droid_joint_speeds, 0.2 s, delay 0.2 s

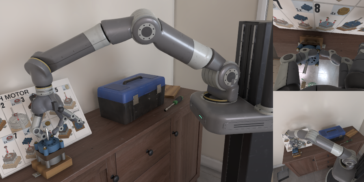R joints -16 53 -21 64 -4 78 106, 756 62 112, 0 0 -100, -68 -73 0, 7, tips 0 -16 158, 30 125 157, 0 14 160, -30 124 157. Torso joints 723. Base. Camera 473 915 555, -7 -95 -31, -100 8 -3

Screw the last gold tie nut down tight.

[0.00, 0.00, 0.00, -0.01, 0.00, 0.01, 0.00, 1.00, 0.000, -0.004, -0.008, 0.000, -0.005, 0.006, 0.000, -0.014, -0.016, 0.000, 0.000, 0.000, 0.000, 0.000, 0.000, 0.00]
